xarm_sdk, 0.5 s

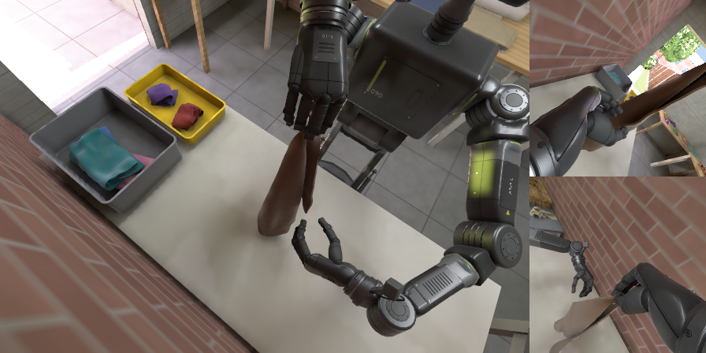R 454 -76 561, 16 12 -98, 80 56 20, 0, tips 10 47 121, 18 52 124, 3 56 126, -12 45 119, -28 51 109. L 506 20 323, -71 -68 -19, -70 70 11, 27, tips 15 -26 124, 21 -67 125, 4 -67 125, -12 -68 122, -27 -71 109. Base. Camera 714 -11 892, -38 -20 -90, -60 80 7
right.set_servo_cartesian([454.3, -75.8, 560.8, 168.7, -0.2, 125.0])
right.set_gripper_position(0)
right.move_thumb(10.0, 46.9, 121.4)
right.move_index(18.4, 52.1, 124.4)
right.move_middle(3.0, 55.9, 125.7)
right.move_ring(-11.9, 45.3, 119.4)
right.move_little(-27.7, 51.3, 109.5)
left.set_servo_cartesian([505.6, 20.2, 322.8, 149.8, -77.2, -105.5])
left.set_gripper_position(235)
left.move_thumb(15.1, -25.6, 124.4)
left.move_index(21.0, -67.1, 125.2)
left.move_middle(4.1, -67.3, 125.2)
left.move_ring(-12.3, -68.1, 121.7)
left.move_little(-27.3, -70.5, 109.2)
base.move(0.0, 0.0, 0.0)

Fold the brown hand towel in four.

right.set_servo_cartesian([454.4, -75.9, 561.0, 168.7, -0.3, 124.8])
right.move_thumb(19.5, 72.9, 107.5)
right.move_index(19.3, 36.4, 117.0)
right.move_middle(4.7, 45.7, 120.3)
right.move_ring(-11.2, 44.8, 119.4)
right.move_little(-27.6, 51.2, 109.5)
left.set_servo_cartesian([479.5, -3.1, 315.0, 149.6, -77.1, -105.3])
left.set_gripper_position(234)
left.move_thumb(14.8, -26.1, 124.4)
left.move_index(21.0, -67.0, 125.2)
left.move_middle(4.1, -67.2, 125.2)
left.move_ring(-12.3, -68.4, 121.7)
left.move_little(-27.4, -70.7, 109.2)
base.move(0.1, -0.1, 0.0)
